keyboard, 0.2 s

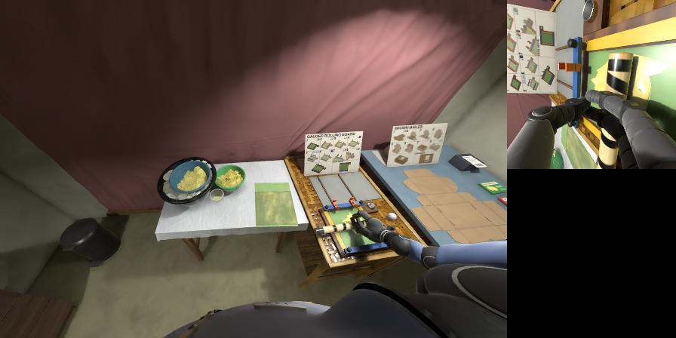R 553 853 449, -11 64 76, 9 77 -63, 0, tips 0 -13 175, 15 -1 174, -15 -1 174. Base. Camera 937, 0 71 70, 100 0 0

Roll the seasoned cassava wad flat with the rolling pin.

> a2 w14 i3
